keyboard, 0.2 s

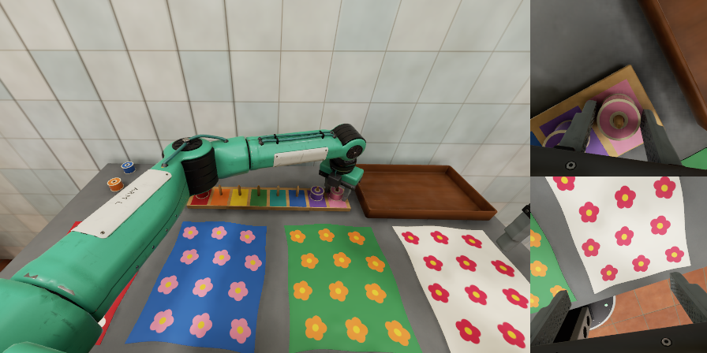R 454 315 201, 0 100 0, 98 0 -20, 110. L 226 488 515, 12 98 16, 76 1 -65, 49. Base. Head 11 39. Camera 525, 0 63 77, 100 0 0

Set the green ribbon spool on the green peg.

L> r9 w1 z6
